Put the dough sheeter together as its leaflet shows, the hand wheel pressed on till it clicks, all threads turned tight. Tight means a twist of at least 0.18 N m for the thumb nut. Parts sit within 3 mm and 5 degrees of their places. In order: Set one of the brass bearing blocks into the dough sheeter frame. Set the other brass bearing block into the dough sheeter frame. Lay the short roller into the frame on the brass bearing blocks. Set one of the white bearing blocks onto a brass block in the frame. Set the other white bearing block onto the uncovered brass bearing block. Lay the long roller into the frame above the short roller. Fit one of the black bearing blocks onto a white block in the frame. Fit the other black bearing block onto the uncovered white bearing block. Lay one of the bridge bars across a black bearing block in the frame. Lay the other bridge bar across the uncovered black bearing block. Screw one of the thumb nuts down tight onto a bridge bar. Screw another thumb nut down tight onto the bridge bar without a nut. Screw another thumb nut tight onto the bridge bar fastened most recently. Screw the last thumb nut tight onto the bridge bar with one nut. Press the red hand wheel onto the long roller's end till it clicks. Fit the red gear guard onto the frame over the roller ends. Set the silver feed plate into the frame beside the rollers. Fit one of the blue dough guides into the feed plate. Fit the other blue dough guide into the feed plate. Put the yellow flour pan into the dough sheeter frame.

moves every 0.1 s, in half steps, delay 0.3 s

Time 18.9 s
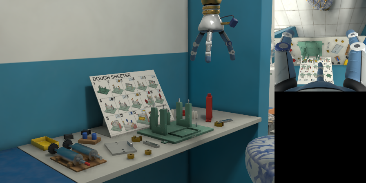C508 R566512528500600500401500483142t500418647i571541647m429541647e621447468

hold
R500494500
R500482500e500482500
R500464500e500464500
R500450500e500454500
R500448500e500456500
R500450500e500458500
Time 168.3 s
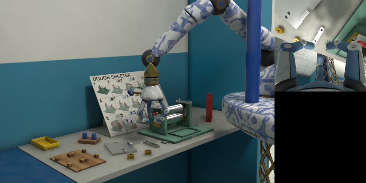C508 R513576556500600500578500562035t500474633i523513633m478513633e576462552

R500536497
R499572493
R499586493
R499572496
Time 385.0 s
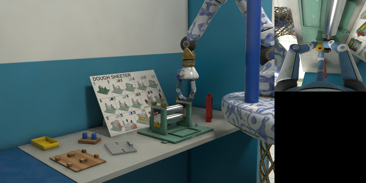C508 R559563609500600500480500598017t500481645i515506644m489510644e605436586

R501496499500530500500i466486474m522473477
R500500500500488500500
hold
Rt501528483i466487474m521472477
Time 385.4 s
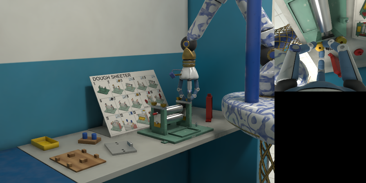C508 R560563609500600499516501599018t500481645i517505645m490511644e604436585

hold
hold
Rt500517492i480492488m513483489
Rt500502499i498499499m502498499
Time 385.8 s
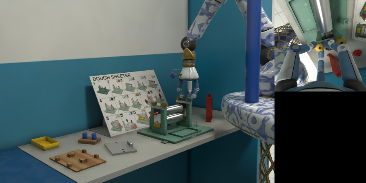C508 R560563609500600499508501600019t500481645i517507645m489511645e604436586

Rt500499500i501500500m499500500
Rt500498500i501501500m499500500
R500500500t500498500i500501500m498500500
Rt500498500i501501500
Rm498500500
Rm498500499
Rt500501500
Ri501501500m498500500
Rt500499500i502503500m495501501
Rt500498501i502503501m494501502
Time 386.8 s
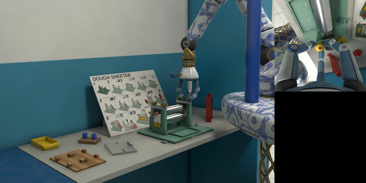C508 R560563609500600499508501600025t500478646i519508645m486512644e604436585

hold
Ri501502501m497500501
hold
R501484501500498500500t500495500i506505501m495502500
R503452506497494500500t500489500i512509501m490505501
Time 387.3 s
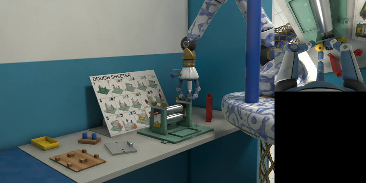C508 R560563609500600499508501600031t500476647i521511646m480513646e605436585

R507440518493478499500t500484500i515509500m486508500
R514460540484452499500t500483500i515509500m484509500
R517492554479434496500i510505500
R517510559477426494500
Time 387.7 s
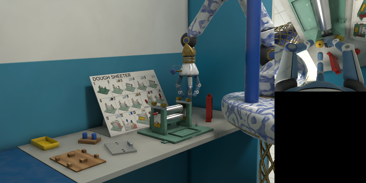C508 R560555610500600497501503600052t500466647i530518647m472517647e610434585

R519518558479424490500i502501500
R519520558480424489500
R519522558483426486500
R519522555484426482500
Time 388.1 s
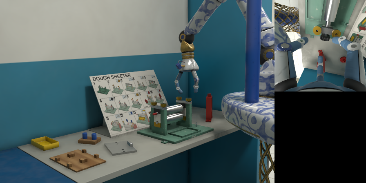C508 R564555621509598484454519587075t500454647i540523647m461523646e606438596

R517522554486426480500
R516522555489424480500
R516522555493424479500
R516522555497426477500e456536507
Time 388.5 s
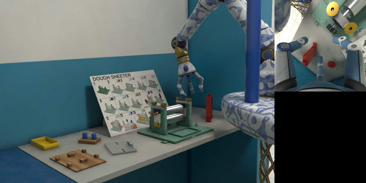C508 R569560633530594482420535549076t500454647i540523647m460523646e597446606

R513522555500426475500
R510524558503424475500
R507526564506424477500
R506526568510424479500
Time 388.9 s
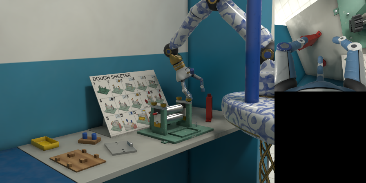C508 R573564645550586499414550501076t500454647i540523647m460523646e588454610

R499530575513424479500
R488534583515424482500
R478538593517426483500
R467540602517432486500
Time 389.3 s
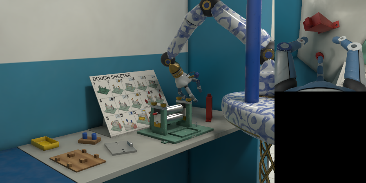C508 R574570663555575536438566457076t500454647i540523647m460523646e582460609

R462540595516444490500
R471542572513458496500
R482532541508474500500
R492516514
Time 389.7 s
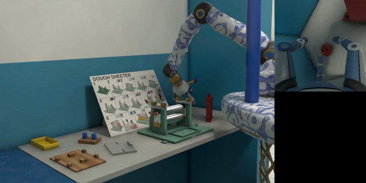C508 R568578681542566562465575444076t500454647i540523647m460523646e575469609

R497504503
hold
hold
Rt500513500i501500500
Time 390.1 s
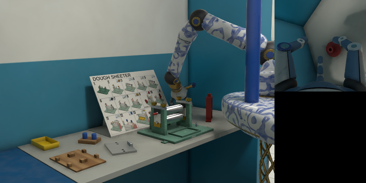C508 R565582687535564569472577443076t500454647i540523647m460523646e572474609

Rt500507503
Rt500516499
Rt500524491
Rt500524491
Rt500522489
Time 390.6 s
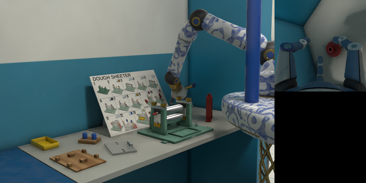C508 R565582687535564569472577443071t500463648i540523647m460523646e572473609

Rt500517490
Rt500516491
Rt500513492
Rt500512493
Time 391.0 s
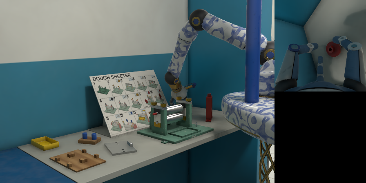C508 R565582687535564569471577443052t500491637i540523647m460523646e572473609

Rt500512492
Rt500511492
Rt500511487
Rt500512486
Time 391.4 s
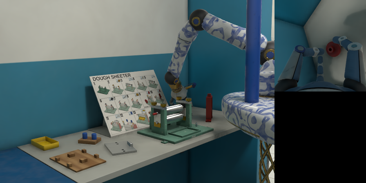C508 R565582687535564569471577443051t500508627i540523647m460523646e572473609

Rt500510488
Rt500506491
hold
Rt500501496
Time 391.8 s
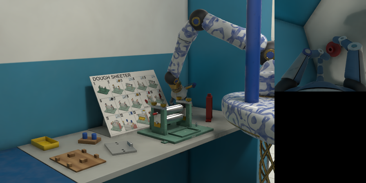C508 R565582687535564569471577443061t500523612i540523647m460523646e572473609

Rt500500496
R500504500t500500496
R500524500t500500496
R501544501t500500496
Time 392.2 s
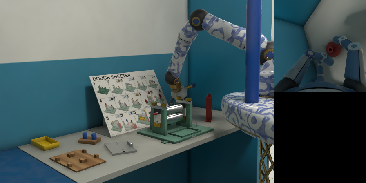C508 R565582687535564569471577443064t500527604i540523647m460523646e572473609

R500552500501498499500
R500546500
R501528499t500501500
Rt500501501
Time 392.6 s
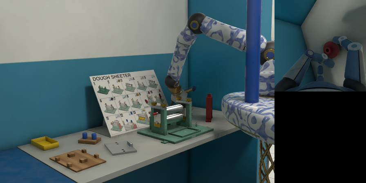C508 R565589687535563569472577443064t500527599i540523647m460523646e569480610

Rt500501502i500501500m499501501
R500500500t500500502i500503500m498502501
Rt500500503i491497500m508497501
Ri490497501m509497501
Rm509497500
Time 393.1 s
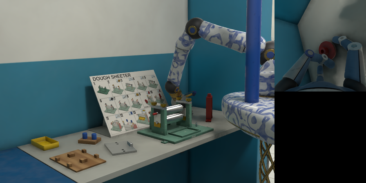C508 R565593687534563570472578443064t500528601i540522647m460522647e568482610

Ri495498500m506498500
Rm506499500
Ri495499499
hold
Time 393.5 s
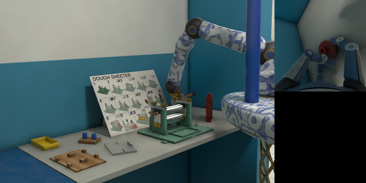C508 R565593687534563569472578443056t500528603i535520648m465520648e568483610

hold
hold
hold
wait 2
R503480500479502510500
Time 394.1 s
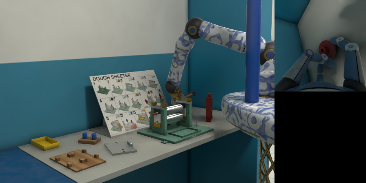C508 R565593687534563569472578443056t500528603i535520648m465520648e568483610

R503460500459502519500
R504458501446500526500
R501470501442500530500
R497480503438500531500
R497484503437500533500
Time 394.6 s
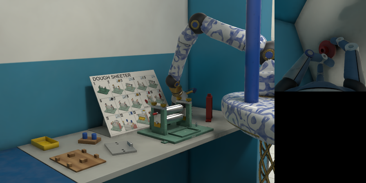C508 R566588686529577556466564431056t500528603i535520648m465520648e580470620

R497492503437500533500
R496500499437500533500
R494508497437500533500
R494514497437500533500
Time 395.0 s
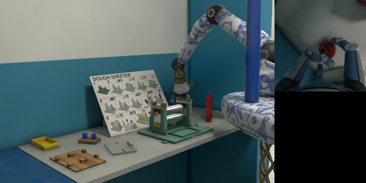C508 R565586685511598518456521413056t500528603i535520648m465520648e606468640

R496520496437500533500
R497524494438500534500
R497528494446500529500
R499530496459500521500
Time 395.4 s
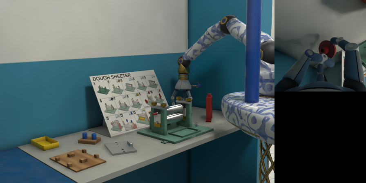C508 R563588683489596475457473414056t500528603i535520648m465520648e622487655

R499520496476500513500
R500508497
hold
R500500500
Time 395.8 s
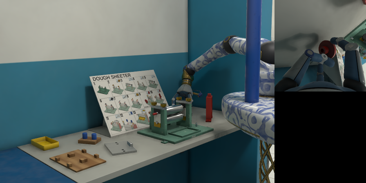C508 R562593681473579445465439429056t500528603i535520648m465520648e624508659

hold
hold
hold
hold
R497502500497500500500
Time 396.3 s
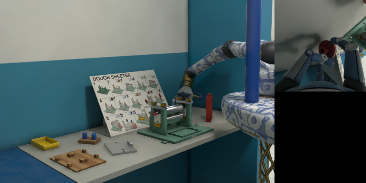C508 R562593681472578443466437431056t500528603i535520648m465520648e624509659

R496506501496502501500
R496510501
R500510500
R500508500
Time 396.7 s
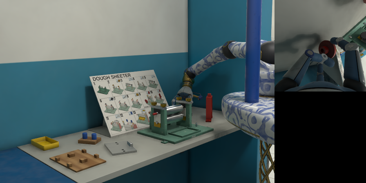C508 R561594681472577442465436432056t500528603i535520648m465520648e623510659

R501508501
R501510501
R500498500
hold
